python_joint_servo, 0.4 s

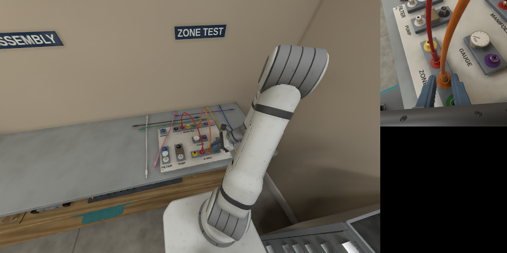R joints 39 25 135 52 53 -154, 386 -88 62, 20 65 -74, 95 -32 -3, 24. Torso joints 462. Base. Head -13 46. Camera 2 132 675, 68 -16 -72, -22 -97 0
arm.servo_j([0.689, 0.430, 2.358, 0.902, 0.926, -2.692])
arm.gripper.move(0.024)
torso.move(0.462)
base.move(0.000, 0.000, 0.000)
head.move(-0.225, 0.802)

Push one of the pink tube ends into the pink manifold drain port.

arm.servo_j([0.720, 0.413, 2.345, 0.863, 0.956, -2.673])
arm.gripper.move(0.021)
